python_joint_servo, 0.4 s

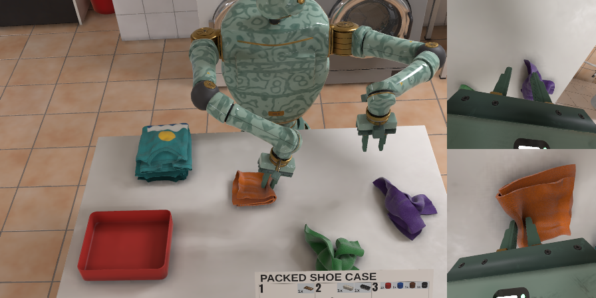R joints 111 2 -112 76 -117 105 37, 541 -38 21, 1 -30 -95, 3 -95 30, 18. L joints 119 55 -94 103 140 -118 89, 518 291 162, 0 0 -100, -4 100 0, 39. Torso joints 207. Base. Camera 1803 -31 1455, -70 -8 -71, -4 100 -8
right.servo_j([1.940, 0.029, -1.962, 1.323, -2.039, 1.834, 0.640])
right.gripper.move(0.018)
left.servo_j([2.085, 0.968, -1.646, 1.790, 2.447, -2.063, 1.562])
left.gripper.move(0.039)
torso.move(0.207)
base.move(0.000, 0.000, 0.000)

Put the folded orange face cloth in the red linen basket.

right.servo_j([1.941, 0.039, -1.967, 1.333, -2.040, 1.833, 0.639])
right.gripper.move(0.007)
left.servo_j([2.085, 0.966, -1.646, 1.787, 2.447, -2.064, 1.562])
